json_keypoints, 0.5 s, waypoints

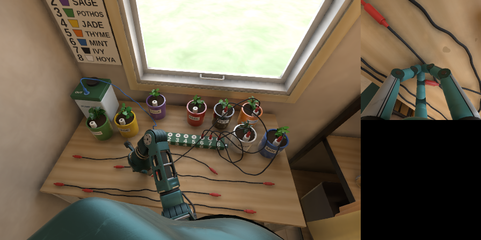R 215 368 17, 0 0 -100, 84 -54 0, 0, tips 0 -7 153, 7 4 153, -7 4 153. Base. Head 41 52. Camera 87 50 764, 47 41 -78, 66 -75 0
{"arm": {"points": [214.8, 368.3, 136.8, 206.7, 373.7, 16.8, 223.5, 362.9, 16.8], "thumb": [0.0, -7.1, 153.3], "index": [7.4, 4.3, 153.1], "middle": [-6.9, 4.0, 153.5]}, "base": [0.0, 0.0, 0.000], "head": [0.721, 0.900]}

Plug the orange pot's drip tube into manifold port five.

{"arm": {"points": [265.7, 378.4, 137.5, 235.4, 397.8, 17.4, 296.0, 358.9, 17.5], "thumb": [0.0, 27.5, 126.1], "index": [-31.2, -18.1, 112.4], "middle": [33.8, -19.4, 110.2]}}
